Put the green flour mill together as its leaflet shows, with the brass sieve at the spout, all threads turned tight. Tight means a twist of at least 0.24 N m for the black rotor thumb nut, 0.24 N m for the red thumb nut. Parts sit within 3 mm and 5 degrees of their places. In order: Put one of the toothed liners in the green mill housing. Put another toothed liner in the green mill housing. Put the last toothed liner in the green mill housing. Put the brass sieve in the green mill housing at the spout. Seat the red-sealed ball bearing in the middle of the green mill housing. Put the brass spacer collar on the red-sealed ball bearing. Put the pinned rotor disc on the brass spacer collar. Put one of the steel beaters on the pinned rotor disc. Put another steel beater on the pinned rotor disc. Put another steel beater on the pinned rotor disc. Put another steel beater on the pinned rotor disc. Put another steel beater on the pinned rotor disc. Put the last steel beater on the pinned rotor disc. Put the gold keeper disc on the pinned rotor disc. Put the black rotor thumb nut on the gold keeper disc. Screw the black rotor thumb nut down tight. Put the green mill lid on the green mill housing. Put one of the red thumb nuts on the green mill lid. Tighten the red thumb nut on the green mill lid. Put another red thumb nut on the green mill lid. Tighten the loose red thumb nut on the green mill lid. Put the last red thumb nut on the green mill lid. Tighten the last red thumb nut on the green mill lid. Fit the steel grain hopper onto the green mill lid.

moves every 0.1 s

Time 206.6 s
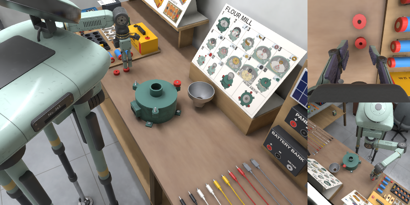C546 R461697517501600500458500591048e375641489

R499509501
R500503500
hold
hold
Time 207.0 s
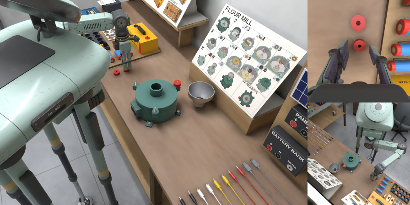C546 R461699517500600500458500591048e374643490

R501507501
R501515502500500501500
R501519502
R501517501500500500460
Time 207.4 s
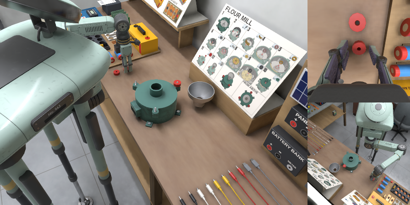C546 R461705518499600500458500591048e375645491

R500511500500500500460
R500503500500501500460
R500500500500501500460
R500500500500500500462
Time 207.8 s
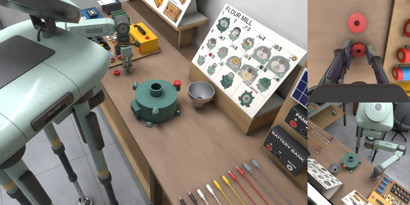C546 R461707518499600500459500591033e375646492

hold
R500499500
R500491500
R500483499
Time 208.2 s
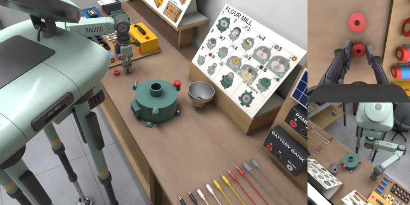C546 R461705518499600500459500591032e375646491

R503478496500497500500
R507477492500493500500
R514475482500484500500
R521472473500474500500e514482503
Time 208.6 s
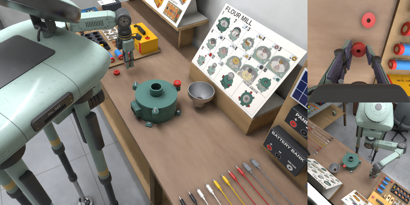C546 R466694512500600500443499582032e377639490

R529467465500463500500e520478505
R532466461499457500500e525483510
R533467455499457500500e529489515
R530472450499459499500e530492515
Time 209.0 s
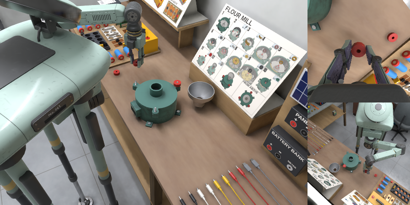C546 R479680495500600500407500536032e388632494

R524482444499458499500e528490511
R517490440499457500500e525489507
R505489442499458500500e520495507
R494485448499461500500e513501507
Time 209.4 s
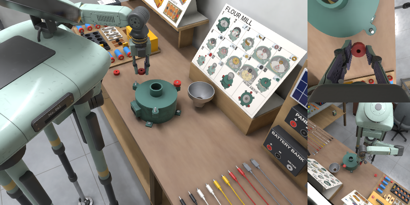C546 R484674470500600501403500475032e398627497

R490487458499468499500e504496500
R491494471499478500500e497489492
R494503483498488501500
R497510492
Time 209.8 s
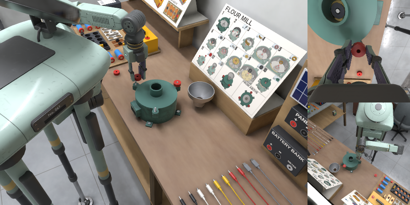C546 R480672459500600500414500449032e399624496

R499509498499499500500
hold
hold
hold
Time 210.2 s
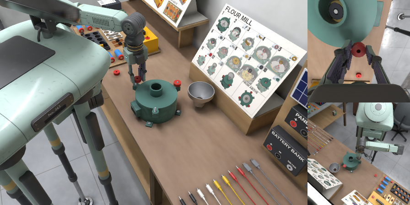C546 R480674459500600500414500449032e398624496

R498502504
R495504508
R494505509
R495504508
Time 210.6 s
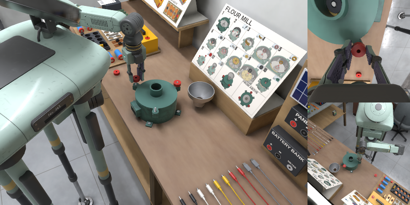C546 R478676462500600500414500449032e396627496

R497504505
R499504502
R501505501
R501506500
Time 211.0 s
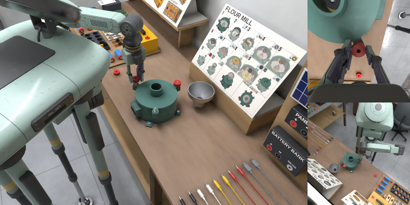C546 R478678463500600500414500449032e395628496

R500507500
R500508499
R500508499
R500507500500504499500
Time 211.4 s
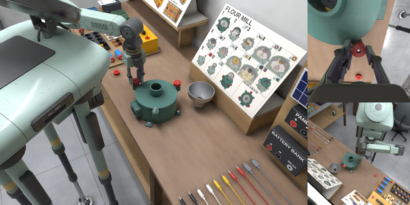C546 R478681463500600500414500450032e395629496

R500504500500525499500e508522515
R500502499500547500500e518536526
R501502499500558500500
R501502499500560500500e515525516
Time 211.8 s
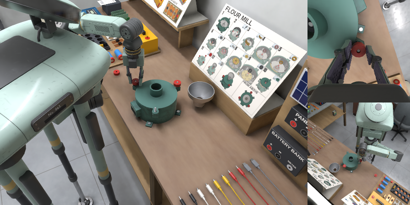C546 R478681463500600500401500515032e400641505

R501503499500561500500e503508505
R500503499500562500500e500503501
R500503499500561500500e500501500
R500503499500561500500e501501500
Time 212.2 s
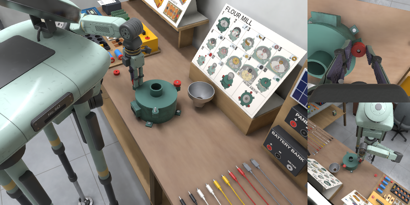C546 R478681463500600500450500586032e401643506

R500503499500562501500e502501501
R500503499500561501500e502501501
R500503498500561500500e501501500
R500503498500562500500e501499499
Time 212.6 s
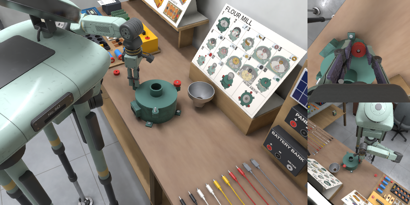C546 R478681463500600500536500593032e402643506

R500503498500561500500e500499499
R500503499500562500500e499499499
R500502499500562500500e501499499
R500502499500562500500e500500500
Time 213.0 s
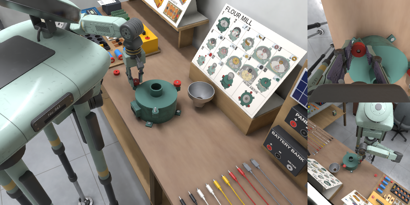C546 R478681463500600500596500529032e401643506

R500502499500560500500e502502501
R500502499501560500500e501500500
R500502499500561500500e500500500
R500502499500562500500e501502501
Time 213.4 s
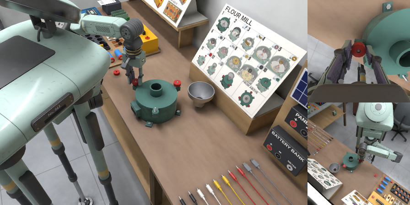C546 R478681463500600500584500445032e402643506

R500502499500562500500e500501500
R500502499500562500500e500501500
R500502499500561500500e506510505
R500502499500558500500
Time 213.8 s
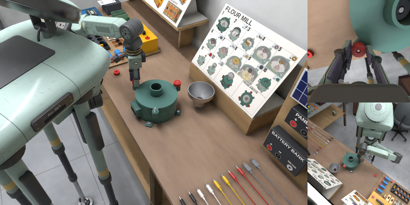C546 R478681463500600500509500400032e403644507

R500502499500537500500
R500502499500513500500
R500502499500503500500
hold
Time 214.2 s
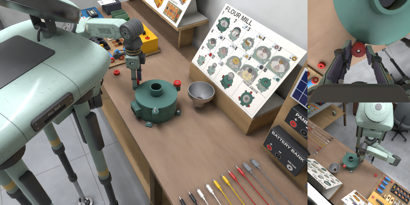C546 R478681463500600500487500401032e407651510

R500502499500501500510
hold
R500502499500500500500
hold
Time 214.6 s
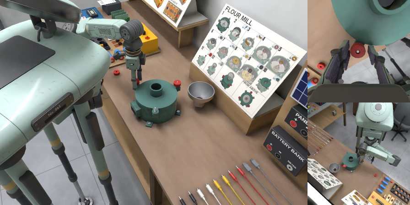C546 R478682463500600500487500401042e407651510

R500500500500496500500e493491496
R500500501500478500500e478465482
R500500501500457500500
R500499500500446500500
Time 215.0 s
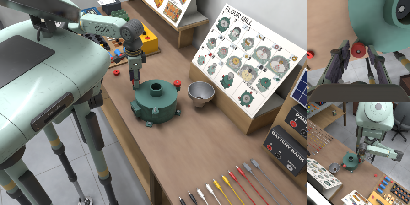C546 R478682463500600500529500404042e400640504

R500500500500445500500e485472481
R500499500500446500500e491485489
R500499500500446499500e497498497
R500500500500445499500e497499498
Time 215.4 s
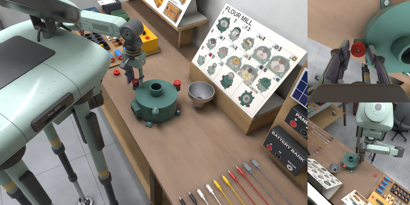C546 R478682463500600501585501447042e396632499

R500500500500446500500e498499500
R500500500500445500500e500502502
R500500500500445500500e499501501
R500500500500445499500e498499499
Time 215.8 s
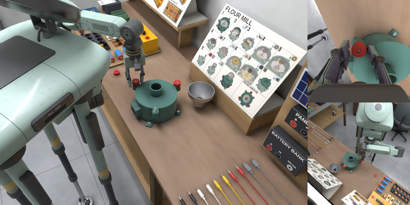C546 R478682463499600500597500525042e396632499

R500500500500446499500e499501500
R500500500500446500500e501504503
R500500500499446500500e502505503
R500500500500446500500e499500500
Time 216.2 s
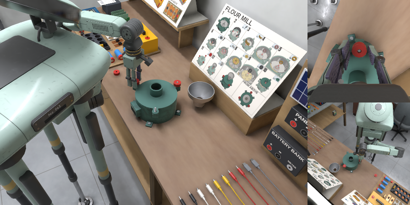C546 R478682463500600500541500591042e396633499

R500500500500446500500e499499499
R500500500500445500500e501501501
R500500500500446500500e499498499
R500500500500445500500e499497498
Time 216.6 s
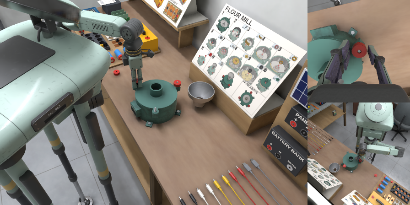C546 R478682463500600500461500592042e396632499

R500500500500445500500e500500500
R500499500500446500500e500500500
R500500500500445500500e499499499
R500500500500446500500e500501501
